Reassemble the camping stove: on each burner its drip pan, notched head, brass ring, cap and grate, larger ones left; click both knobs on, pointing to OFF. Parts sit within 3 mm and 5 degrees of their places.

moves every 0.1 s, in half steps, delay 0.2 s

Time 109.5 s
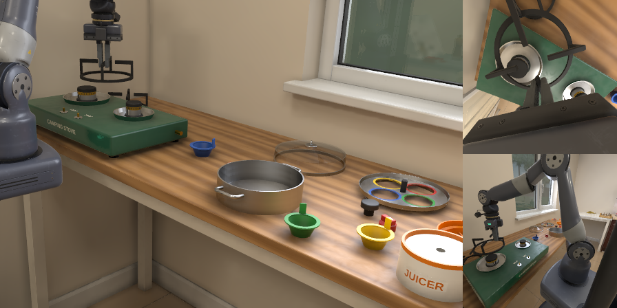C519 R402577669500600499600500505008e378484593

R491510496502500501500
hold
hold
hold
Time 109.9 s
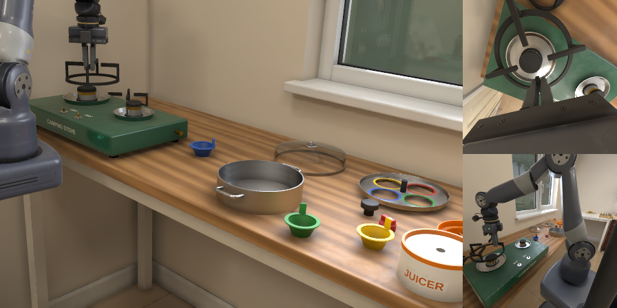C519 R396579668500600500600500505008e377484593

hold
R503496499
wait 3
R495502491
R487510486
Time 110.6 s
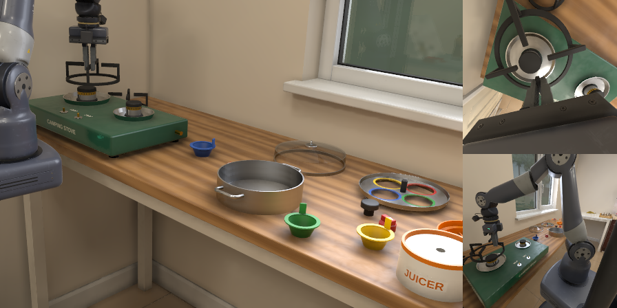C519 R396579668500600500600500505008e377484593

R482522481
R480532481503498499500
R487534486
R494528493
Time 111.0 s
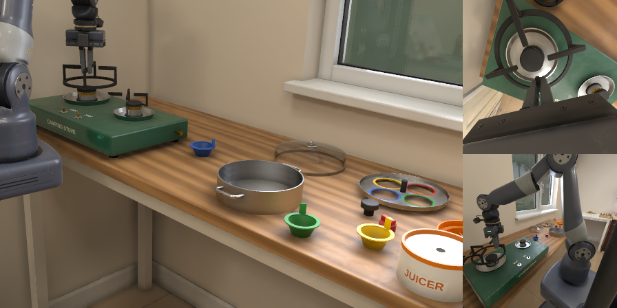C519 R393584665500600500600500505008e376484592

R499522497
R501518498
R501518498
R501518498
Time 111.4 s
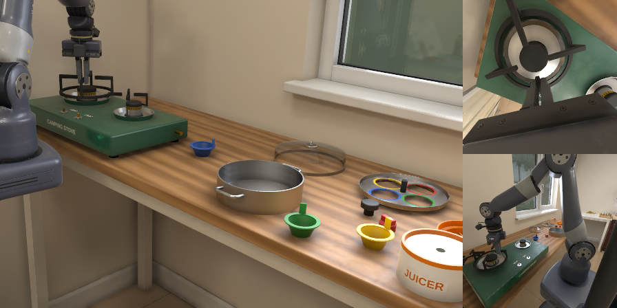C519 R391590664500600500600500505008e377485595

R501514498
R501510498
hold
hold
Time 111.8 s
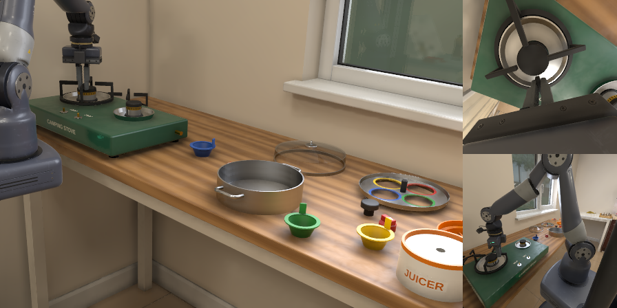C519 R391595664500600500600500505008e377486597

hold
R501500498500500500515
hold
hold
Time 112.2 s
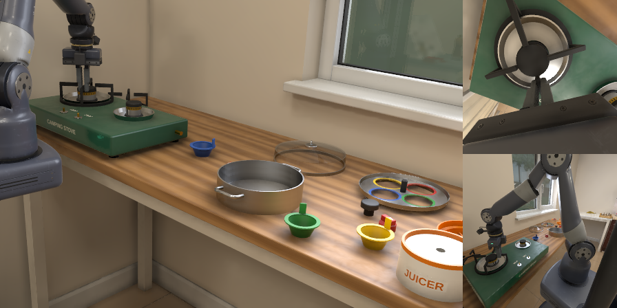C519 R391595664500600500600500505012e377486597

hold
R499490497
R499476497
R506462507
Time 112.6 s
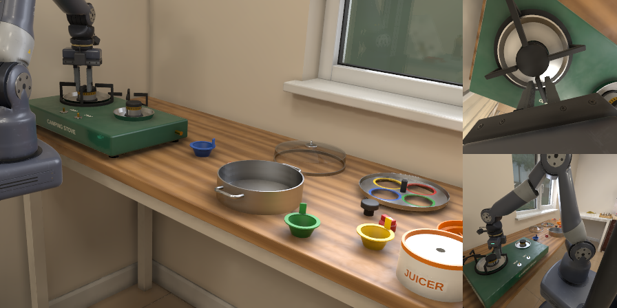C519 R391595664500600500600500505023e377486597

R515456526
R527462548500498500500
R537480572500496500500
R545494588500496500500
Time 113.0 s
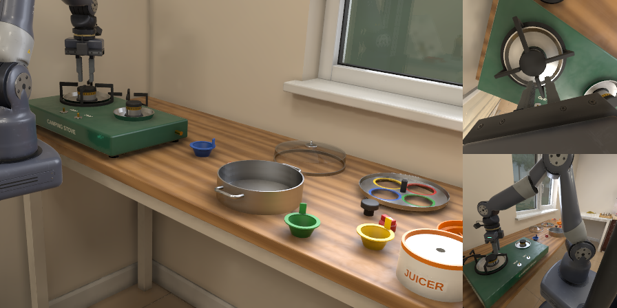C519 R394586670500600500600500506023e378486598

R549500595502496501500
R548504592502496501500
R549508590500496500500
R547516589500496500500
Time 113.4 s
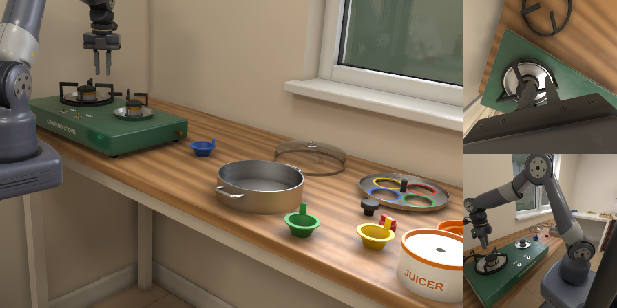C519 R404586690500600500600500509023e384496614

R545526588503496499500
R539540577503496499500
R531554556
R519552532
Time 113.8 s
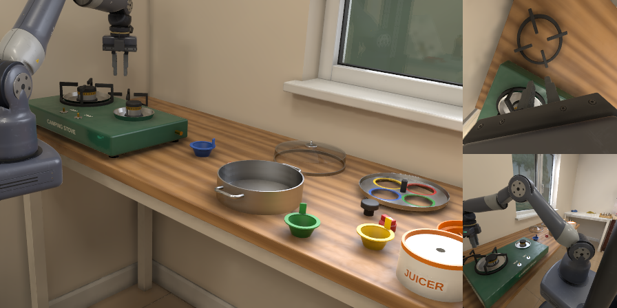C519 R414593709500600500599500512023e390513630

R508538512
R501520503
hold
R499500497
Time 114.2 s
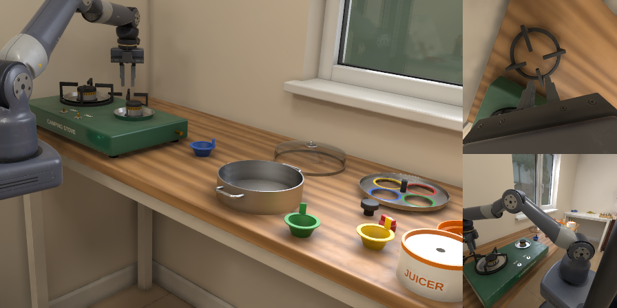C519 R417602714500600500599500512023e392521635

hold
hold
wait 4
R498506495500498500500
R498514495
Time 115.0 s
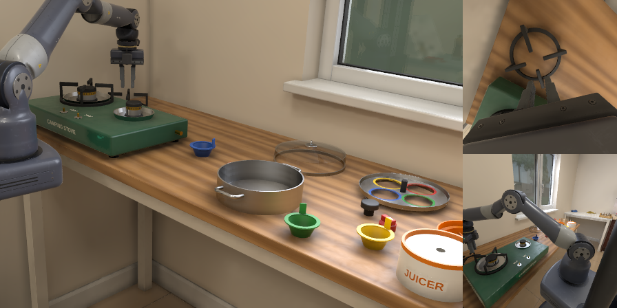C519 R417602714500600500599500512023e392520635

R499524497
R499530497
R499532497
R499528497
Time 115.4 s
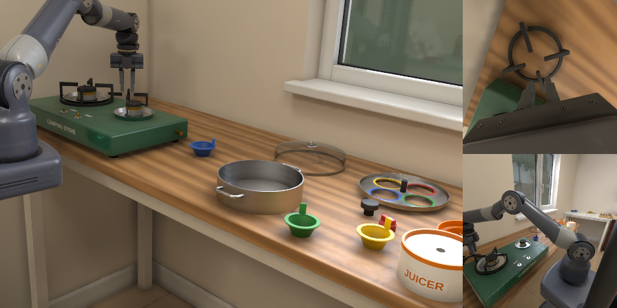C519 R416607714500600500599500513023e392522636

R501522498
R501514498
R501506498
hold
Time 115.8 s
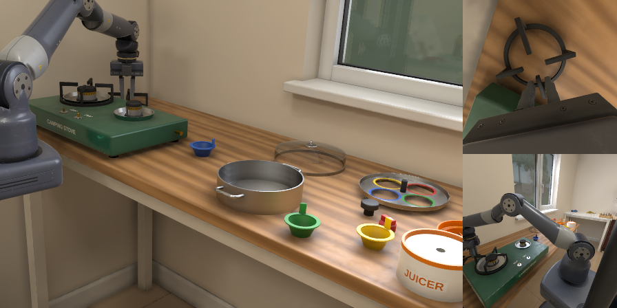C519 R416613714500600500599500513023e393524637

hold
R500498496500500500477
hold
hold
hold
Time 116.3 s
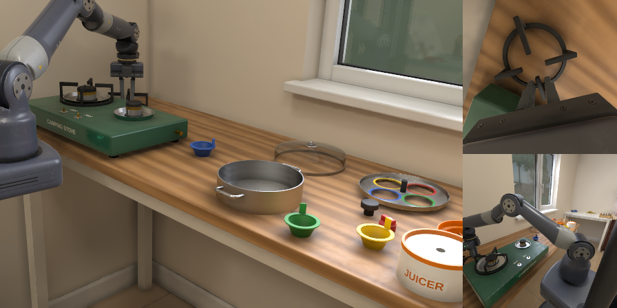C519 R416613713500600500599500513013e393524637

hold
hold
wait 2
R499480497
R499460497
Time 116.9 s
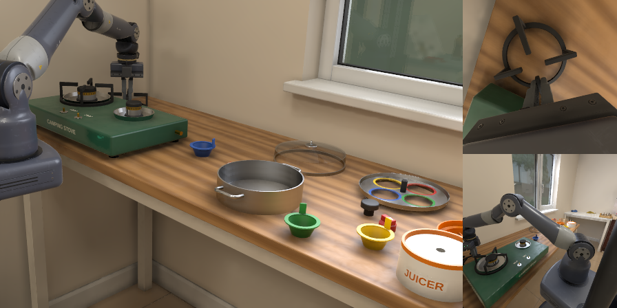C519 R416613713500600500599500513008e393524637

R500428494
R504406486
R506394474
R507400462
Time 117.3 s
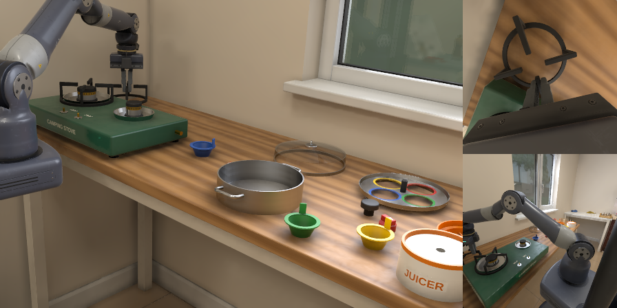C519 R417600712500600499599500513008e392518634

R511408444502502501500
R515422428
R519438413500504500500
R521458405
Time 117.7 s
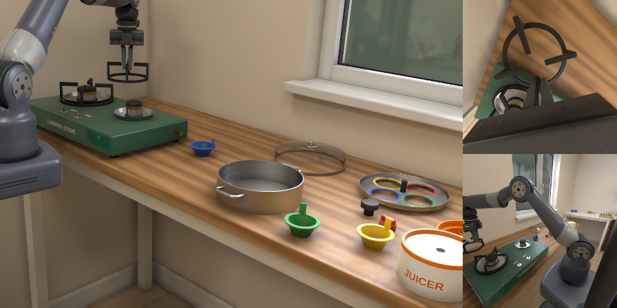C519 R419580701500600500599500513008e391504622

R522474396500502500500
R521484394502502501500
R523494395502504501500
R523500395500504500500
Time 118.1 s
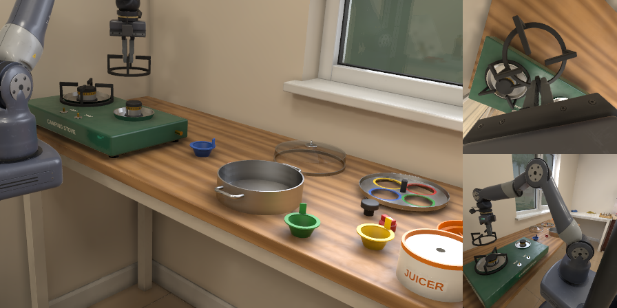C519 R423575682500600500599500511008e390494609

R523502395
R522502396500502500500
R524504393500504500500
R523506395500504500500
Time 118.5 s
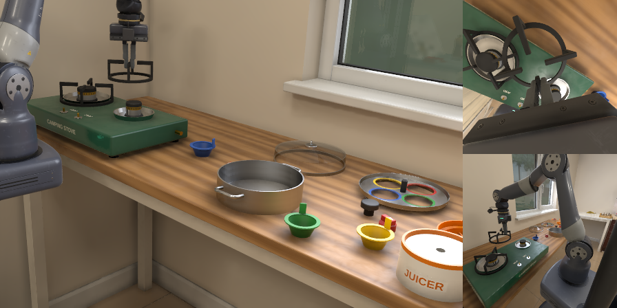C519 R429575656500600500600500508008e387484590

R521508405
R518508416501502498500
R512508440
R508508466500502500500
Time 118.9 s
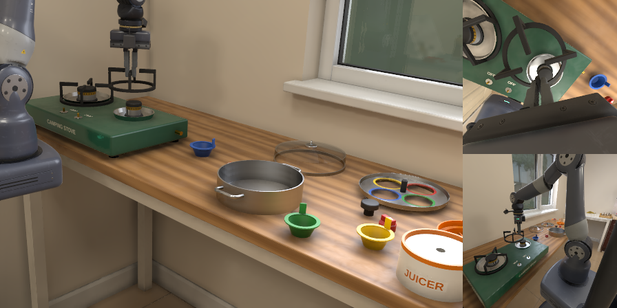C519 R434578635500600500600500506008e384481578

R504504484
hold
hold
hold
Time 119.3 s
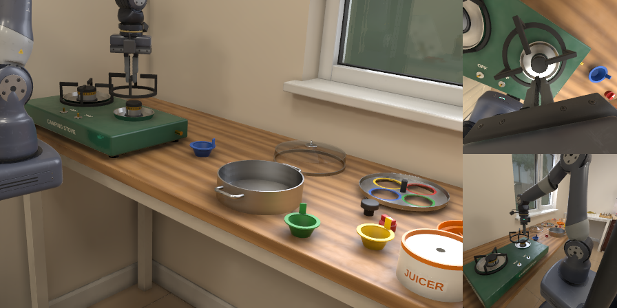C519 R435579631500600500600500505008e383480576

hold
R500498500
hold
R500498500
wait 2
R502502490
R503510482
R505522474
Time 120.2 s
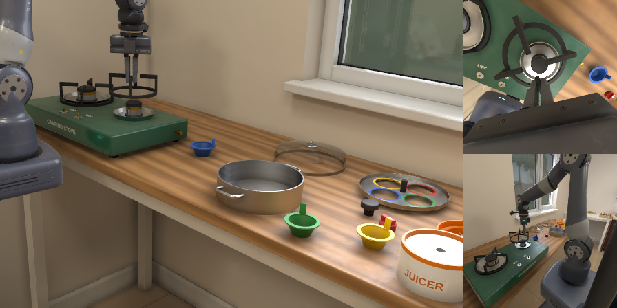C519 R435579631500600500600500505008e383480576

R507534473502498501500
R504536480
R502530490
R502524496
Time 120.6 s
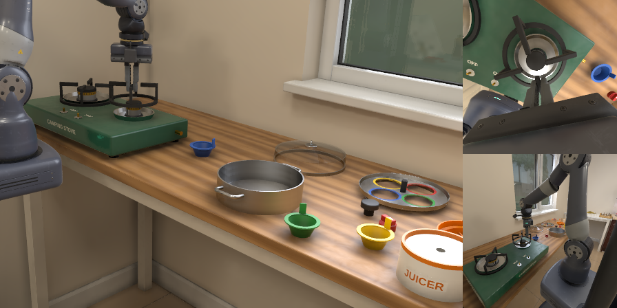C519 R436586626500600500600500506008e384481576

R501520498
R498518499
R498516499
R500516500
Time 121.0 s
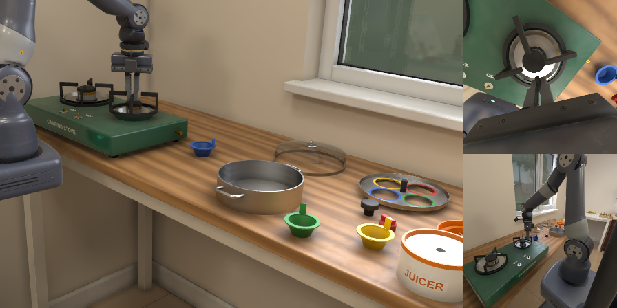C519 R436592625500600500600500506008e388482579

R500512500
R499504497
R499498497
hold
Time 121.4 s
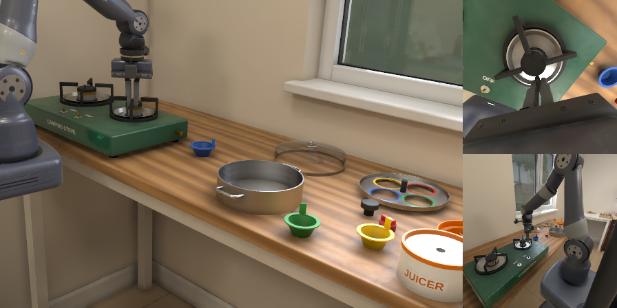C519 R436595625500600500600500506008e389482580

R500498500
R500500500500500500515
hold
hold
hold
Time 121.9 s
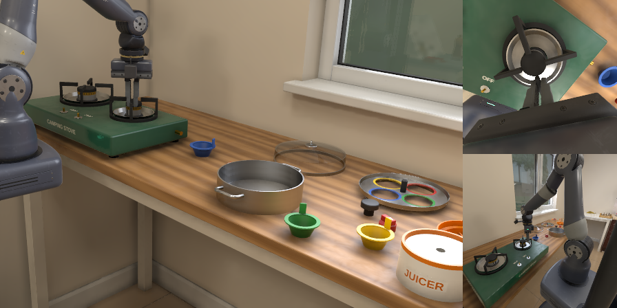C519 R436596625500600500600500506015e389482580

R499498497
R499486497
R501474498500502500500
R501462503500508500500
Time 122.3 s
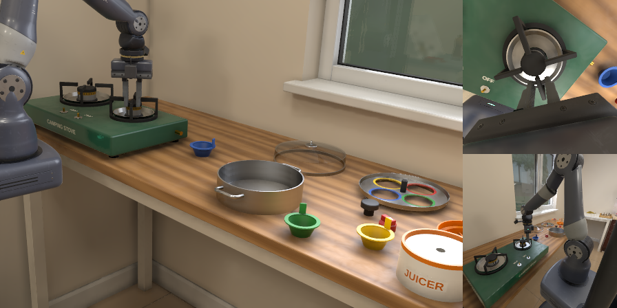C519 R436595625500600500600500506023e388482580

R502458505500514500500
R505468509501522498500
R506482511500528500500
R506490511502528501500
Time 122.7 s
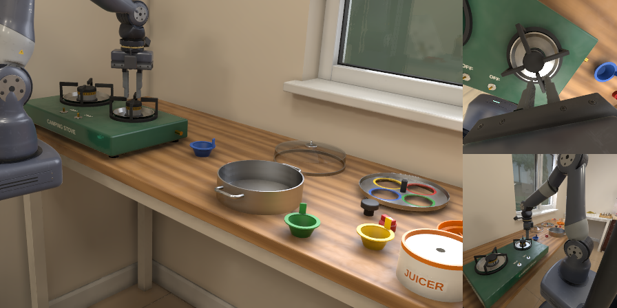C519 R436588626500600500600500500023e386481577

R507496509502524501500
R504498506500516500500
R503498503500510500500
hold
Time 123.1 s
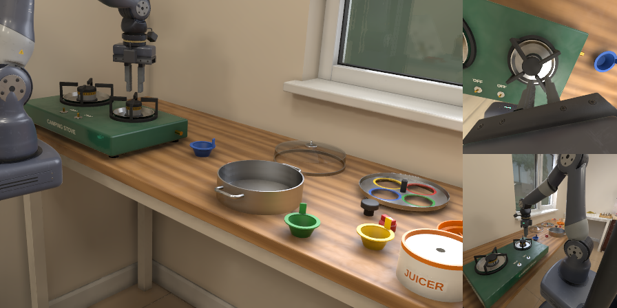C519 R438585629500600501598500479023e386481578

hold
hold
B500497500
B501490500
B502480500
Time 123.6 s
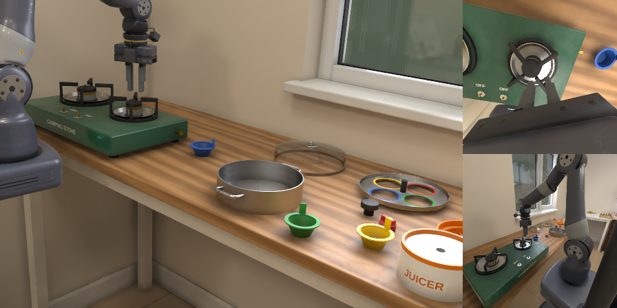C519 R438585629500600501597500476023e387481578

B503470500
B504460501
B505452501
R501500498 B505445500
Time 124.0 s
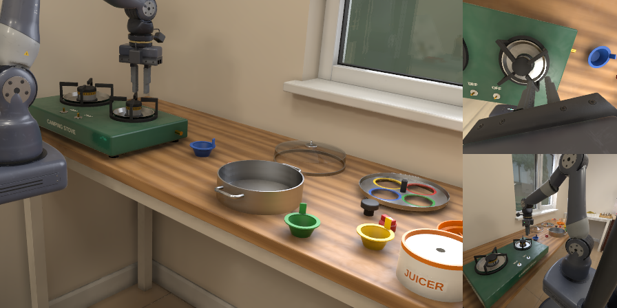C519 R445585622500600501597500476023e396481569

B506440500
B506437501
B507434501
B507435500
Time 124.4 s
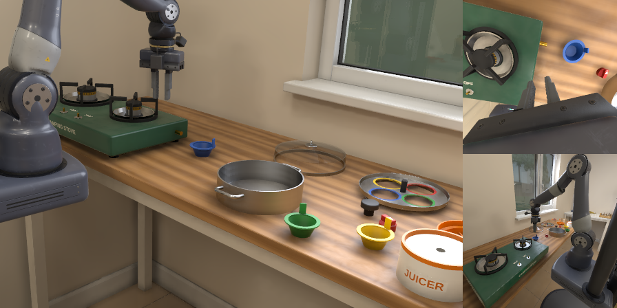C519 R464585605500600501597500476023e415481552

B506437500
B506440501
B505443501
B505450500
